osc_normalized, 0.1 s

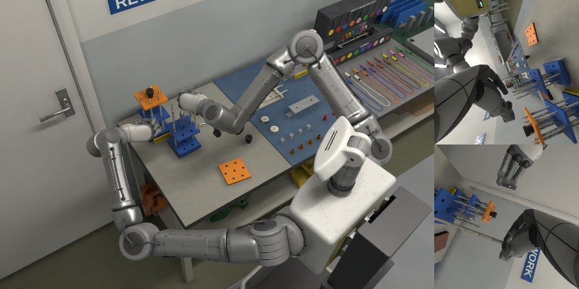R 675 25 343, 65 -68 -35, 72 69 0, 0, tips 18 42 123, 19 58 124, 7 48 67, -11 47 60. L 732 189 260, 62 -71 -34, 75 66 -1, 8, tips 17 -33 122, 18 -69 124, 7 -46 80, -11 -43 71. Base. Camera -165 670 1362, 46 -42 -78, -67 -75 1

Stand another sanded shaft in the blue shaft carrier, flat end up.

[0.036, 0.007, -0.032, -0.010, -0.006, 0.059, 1.00, 0.000, 0.000, 0.000, 0.000, 0.000, 0.000, 0.000, 0.000, 0.000, 0.000, 0.000, 0.000, 0.000, 0.000, 0.000, 0.000, 0.000, 0.000, 0.84, 0.000, 0.000, 0.000, 0.000, 0.000, 0.000, 0.000, 0.000, 0.000, 0.000, 0.000, 0.000, 0.000, 0.000, 0.000]
